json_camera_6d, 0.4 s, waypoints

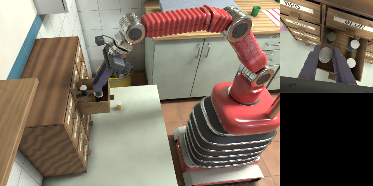R -171 -31 846, -53 67 51, -27 -71 65, 30. Camera 963, -1 -67 -74
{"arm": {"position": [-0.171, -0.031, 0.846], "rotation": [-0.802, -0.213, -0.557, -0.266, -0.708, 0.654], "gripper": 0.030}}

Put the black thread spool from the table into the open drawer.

{"arm": {"position": [-0.216, -0.032, 0.864], "rotation": [-0.798, -0.219, -0.562, -0.265, -0.710, 0.653], "gripper": 0.000}}
